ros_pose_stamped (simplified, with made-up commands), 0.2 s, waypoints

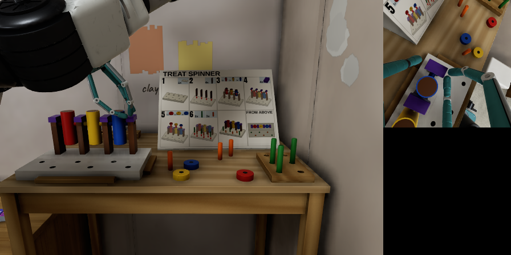R 397 -192 153, 5 -48 -88, -100 -8 -1, 40, tips 0 -61 199, 7 4 200, -8 4 200. Camera -298 -439 287, 97 9 -24, 9 -100 -1
pose: {position: {x: 0.3971, y: -0.1920, z: 0.1535}, orientation: {x: 0.711, y: -0.658, z: 0.186, w: 0.163}}
gripper: {position: 0.0395}
thumb: {thumb_x: 0.0000, thumb_y: -0.0610, thumb_z: 0.1994}
index: {index_x: 0.0073, index_y: 0.0043, index_z: 0.1999}
middle: {middle_x: -0.0077, middle_y: 0.0044, middle_z: 0.1997}

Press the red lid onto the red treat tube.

pose: {position: {x: 0.3958, y: -0.1926, z: 0.1736}, orientation: {x: 0.710, y: -0.659, z: 0.186, w: 0.164}}
index: {index_x: 0.0076, index_y: 0.0044, index_z: 0.2000}
middle: {middle_x: -0.0069, middle_y: 0.0050, middle_z: 0.1994}
